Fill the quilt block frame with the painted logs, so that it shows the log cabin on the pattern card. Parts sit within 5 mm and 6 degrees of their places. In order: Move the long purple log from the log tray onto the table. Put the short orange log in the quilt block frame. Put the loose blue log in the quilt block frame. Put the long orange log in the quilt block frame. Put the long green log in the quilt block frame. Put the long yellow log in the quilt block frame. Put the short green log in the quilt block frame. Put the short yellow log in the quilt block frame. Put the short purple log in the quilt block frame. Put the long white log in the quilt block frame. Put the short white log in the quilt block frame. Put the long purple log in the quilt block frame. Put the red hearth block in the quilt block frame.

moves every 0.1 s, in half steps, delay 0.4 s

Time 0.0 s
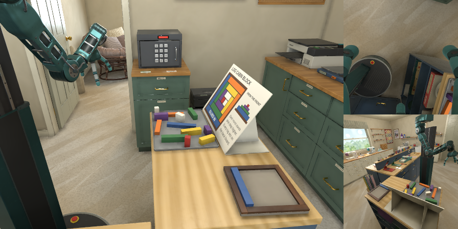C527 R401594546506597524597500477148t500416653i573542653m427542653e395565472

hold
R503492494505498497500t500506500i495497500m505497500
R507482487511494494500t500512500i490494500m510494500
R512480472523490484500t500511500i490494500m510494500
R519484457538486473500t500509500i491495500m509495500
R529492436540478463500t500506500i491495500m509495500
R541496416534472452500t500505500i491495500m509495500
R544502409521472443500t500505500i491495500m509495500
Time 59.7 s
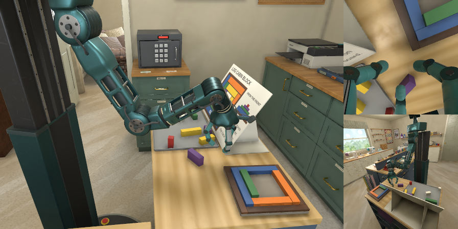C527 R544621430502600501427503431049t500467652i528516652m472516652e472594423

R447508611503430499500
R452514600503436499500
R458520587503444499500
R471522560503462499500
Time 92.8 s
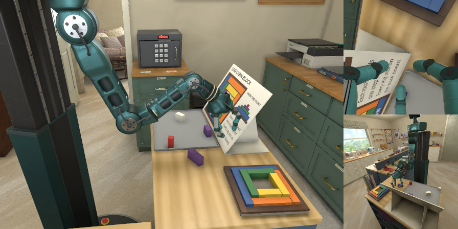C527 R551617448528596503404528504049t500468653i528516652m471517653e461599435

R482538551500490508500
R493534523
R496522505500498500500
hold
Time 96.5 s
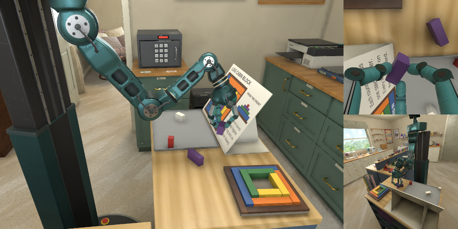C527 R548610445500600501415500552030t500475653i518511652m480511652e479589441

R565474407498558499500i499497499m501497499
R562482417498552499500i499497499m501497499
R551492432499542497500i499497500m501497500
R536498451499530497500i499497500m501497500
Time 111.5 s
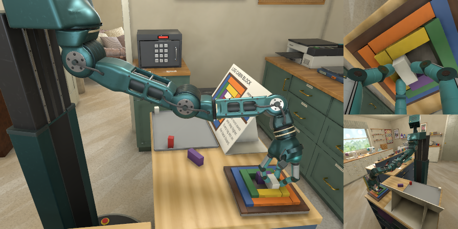C527 R583631391498600500448499586027t500480651i524514652m484509652e510574416

R500500500t500491501m490506501
R500498500t500494501m492504501
Rt500499500
Rt500502500
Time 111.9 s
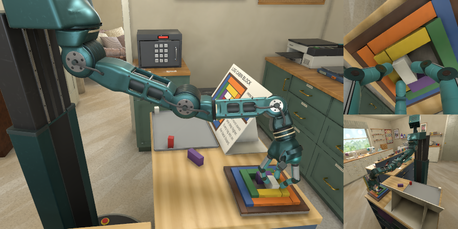C527 R583632391498600500448499586037t500474652i525514652m479512652e510574416

hold
hold
R498498499501500496500m501500500
R496496501501500490500
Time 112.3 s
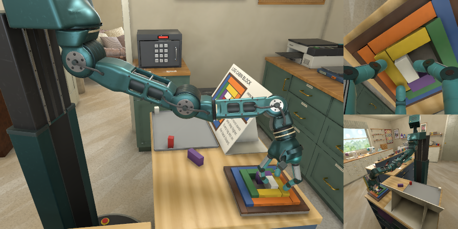C527 R583632391498600500448499586053t500465653i528516652m469518653e510574416

R494496500500500485500m503498500
R493498502502500482500
R494500500501500477500
R492504500500500475500
R494506500501500475500
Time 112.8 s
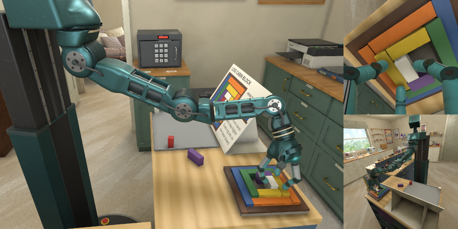C527 R583631391501600500448501586051t500467653i528516652m469518653e508579416

R496508501502500480500
R496508499500500485500
R500508500501500490500
R502506501
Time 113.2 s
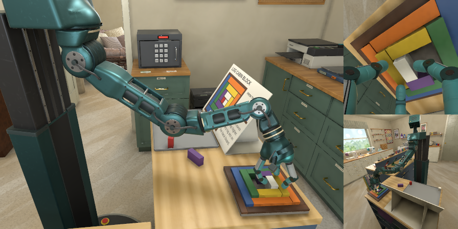C527 R582631391518598500449509586049t500467653i528516652m471517653e500593417

R504504499
R504502499
R504500501
R506500502
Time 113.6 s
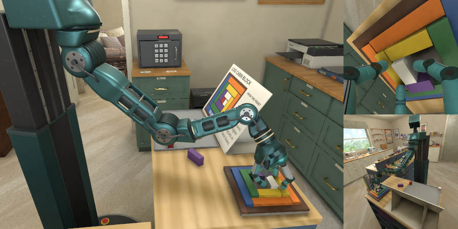C527 R582633391530595501450514586049t500467653i528516652m471516653e494600417

R506500500
hold
hold
R498500499
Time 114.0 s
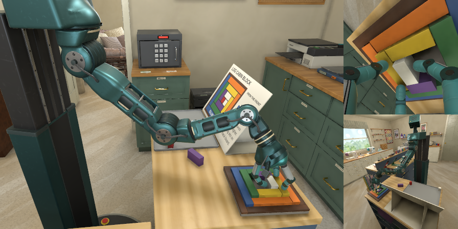C527 R583633391530595502451514586049t500467653i528516652m472516653e494600417

R496496501
R494486500
R496476501
R498466499
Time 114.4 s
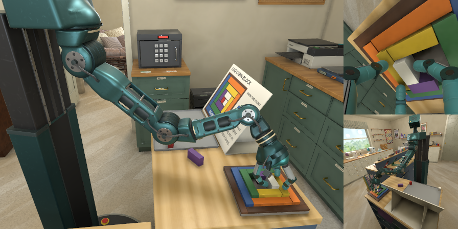C527 R583633391530595502450514586049t500467653i529516652m472516653e495599417

R500466500
R500478500
hold
hold
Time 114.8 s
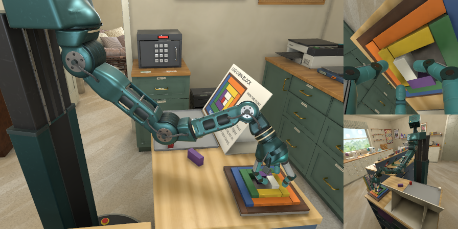C527 R582629391530595502451514586049t500467653i529516652m472516653e495599417

hold
R489494515497494501500t500505500i496498500m505497500
R477486535495488503500
R458486560492480504500t500505500i496498500
R443490581492472504500t500502499m503499499
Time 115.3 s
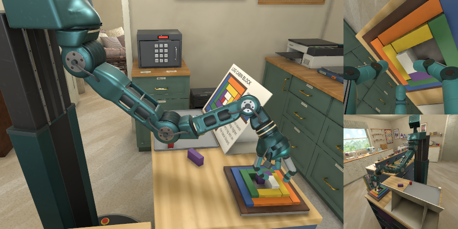C527 R582626391530595502450514586049t500467653i529516652m472516653e496598417

R432494596492468506500t500504498i495497498m505497498
R428496603491464508500t500501500i499499500m501499500
R425498606491462508500t500503500i496498499m504498499
R425500606491462508500t500502500
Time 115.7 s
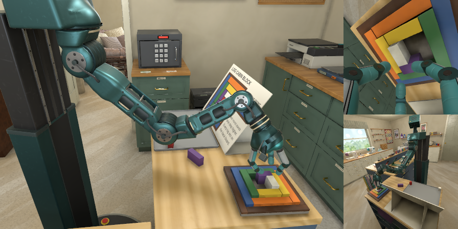C527 R577623398529596501443516581040t500472653i525515652m476514653e493602420

R425500606491462508500t500499501i501500501m498501501
R425500606491462508500
R427502607493462508500
R427502607493462508500t500499500
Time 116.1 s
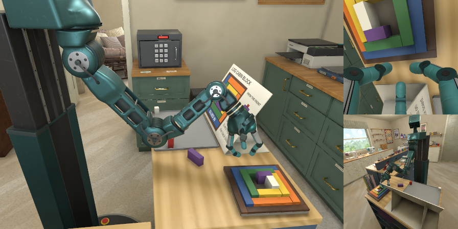C527 R562622420525597501424519562034t500475652i522513652m479512652e483611429

R425502606493462508500
R425504606495462509500
R425504606495462509500
R425504606495462509500
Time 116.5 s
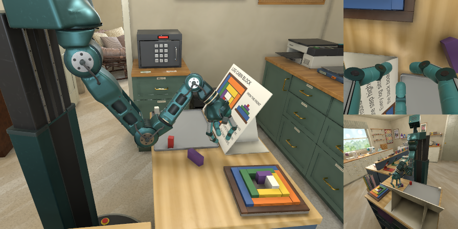C527 R545622443520598500409519537036t500474653i523513652m477513653e473617439

R427504607495462509500
R427506607498462508500
R427506607498462508500
R425506606498462508500
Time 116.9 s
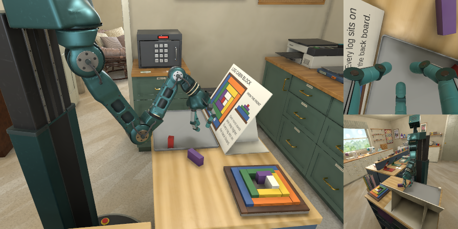C527 R528623466515599500402515509036t500474653i523513653m477513653e465619447

R427506605498462508500
R427508605498462508500
R427510605500462508500
R428510603500464508500
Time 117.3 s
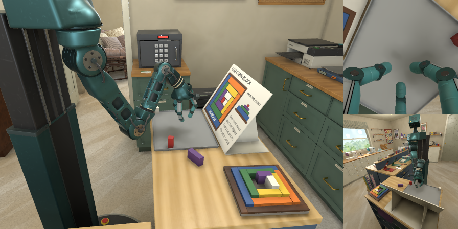C527 R512624489510599500403510480036t500474653i523513653m477513653e459619456

R432512596500466508500
R440514584500470506500
R456514562503478505500
R473514540503486503500
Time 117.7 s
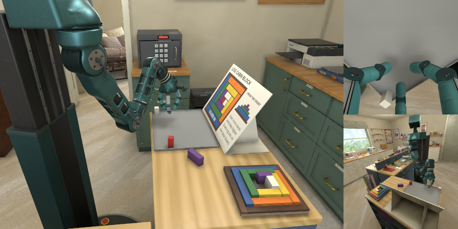C527 R495626512505600499412504452037t500474653i523513653m477513653e454617465

R488510519
R499502504502498501500
R501500498
hold
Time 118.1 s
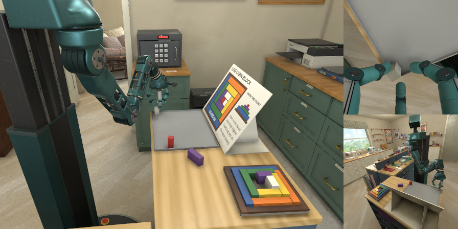C527 R482628530501600499425500434037t500474653i523513653m477513653e449614472

R500502500
R501508498
R499516497t500503500i497498500m503498500
R499518497t500505500i495497500m505497500
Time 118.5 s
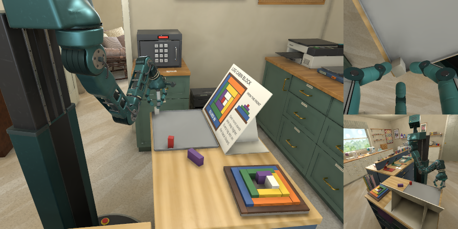C527 R480630532500600500427500432037t500474653i523513653m477513653e449614473

R499518497t500505500
R500514500t500505500i495497500m505497500
R500510500t500505500i495497500m505497500
Rt500500499i495497500m501500500
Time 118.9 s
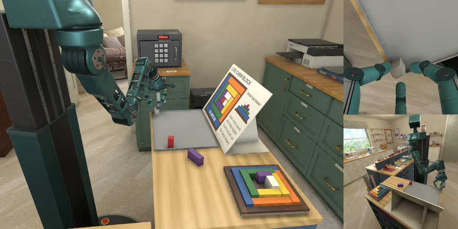C527 R480631532500600500427500432036t500474653i523513653m477513653e448615472

Rt500499499i495497500
Ri495497500
Ri495497500
Ri495497500
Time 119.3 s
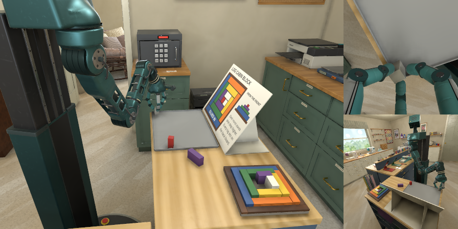C527 R480634532500600500427500432025t500479653i517510653m481511654e448616470

Ri495497499
hold
Rt500504499i496498497m506496497
hold
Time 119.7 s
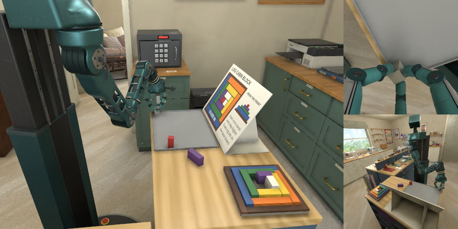C527 R480635532500600500427500432022t500478652i511506653m481511653e448616470

hold
R501480498i498499499
R505460489500502500500m505496498
R525456462503514499500m505496498
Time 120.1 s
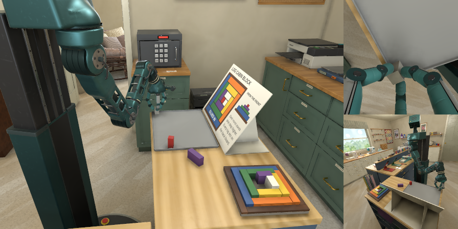C527 R480635532500600500427500432018t500478652i507504652m481511653e448616470

R545462430503524497500m505496498
R559470405506532495500
R564476394506536495500t500504498m504496498
R568482389506538495500m504496498
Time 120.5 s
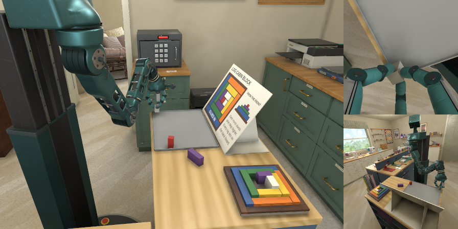C527 R480631531500600500426500432017t500478652i507504652m482510652e449615471

R568484389504538495500m504496498
R568486389502538494500m505496498
R570488390499538496500m505496498
R571490388499538497500i499499500m505495498
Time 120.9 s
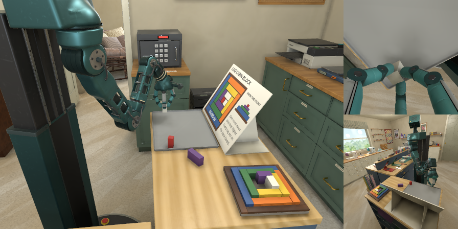C527 R493623512503600504413505451017t500478652i507504652m483510653e453617465

R571490388499540497500i499499500m505495498
R570490390499540497500m505495498
R570492390501538498500i498498499m504495498
R570494390500538500500i499498499m504495498
